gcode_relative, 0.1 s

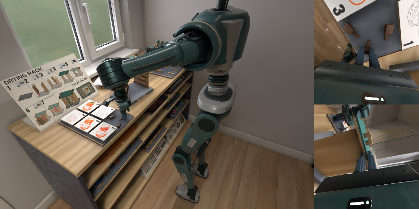R 483 -37 213, 14 99 0, 0 0 100, 8. L 379 311 22, 0 0 -100, 81 -59 0, 15. Base. Camera -155 846 654, 41 -69 -60, -87 -50 -2

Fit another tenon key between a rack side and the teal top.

T1 G91 G1 X0.0 Y0.0 Z0.0 A0.0 B0.0 C0.0 S0.0
T2 G91 G1 X-0.4 Y0.2 Z3.0 A0.0 B0.0 C0.0 S0.0
